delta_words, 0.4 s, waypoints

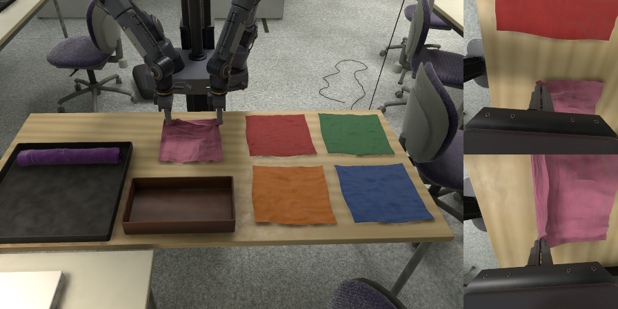R -240 855 1154, 0 100 0, 4 0 -100, 2. L -38 856 1162, 0 100 0, 4 0 -100, 2. Base. Camera 927, 1 67 74, 100 -1 0

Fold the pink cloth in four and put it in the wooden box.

R left 2 up 5 near 27 tipaway 0 close 2 L left 2 up 5 near 27 tipaway 0 close 2 B500500500
